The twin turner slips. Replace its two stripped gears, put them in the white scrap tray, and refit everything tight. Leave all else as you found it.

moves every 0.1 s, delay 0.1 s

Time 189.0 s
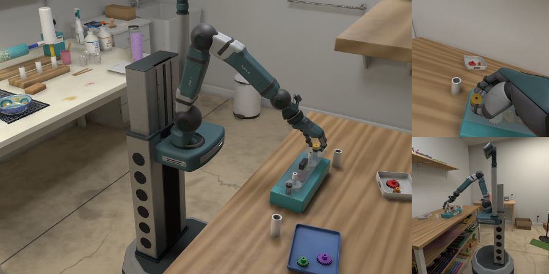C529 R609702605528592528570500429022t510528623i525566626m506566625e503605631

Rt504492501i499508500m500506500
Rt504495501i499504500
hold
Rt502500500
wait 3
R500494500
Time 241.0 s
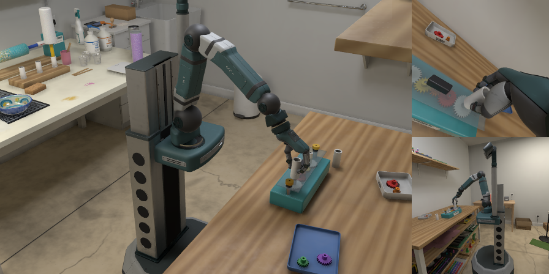C529 R581697558501600499575498434020t515529624i526564625m506564625e497605627

R500514501501500501500
R500516501t505538482i496481493
R500519501t505540480i496479492m499481491
R499519501
hold
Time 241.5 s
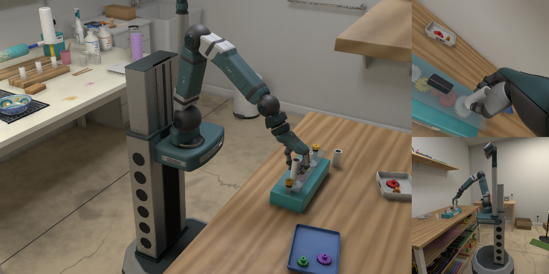C529 R581699558502600498575497434020t514528624i524564625m505563624e498605626

R499512500
R499509500
R499504500
R499499500
R499495500
R499492500
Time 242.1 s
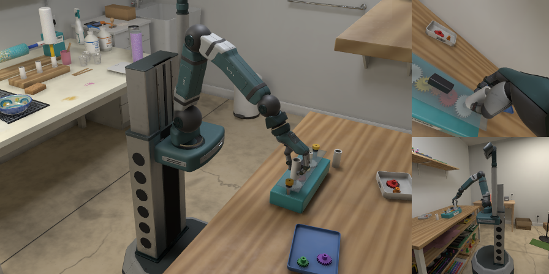C529 R581699558501600499575499434020t514529624i523564625m504564624e498605626

R499492500
hold
hold
hold
R500502501
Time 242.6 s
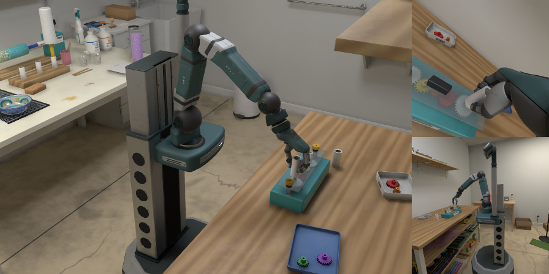C529 R581696558501600499575499434020t514529624i523564625m504564624e497605627

R500504501
R499505500
R499505500t504532487i498483494m501485494
Rt501511497i499494498m501495498
R500502501t500499500i500501500m500501500
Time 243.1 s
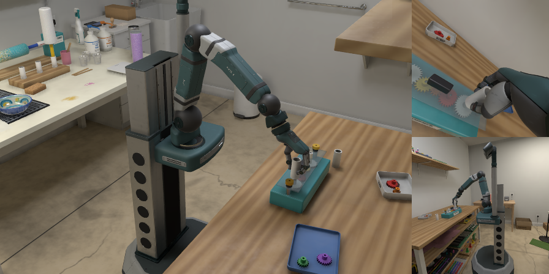C529 R581698558501600499575499434020t514529624i524564625m504564624e497605626

Rt500497500i499503500m499503500
Rt500496500i499505500m499505500
Rt501488500i500512500m500513501
Rt501490500i500512499m502513500
Rt501493501i501506500m502507501
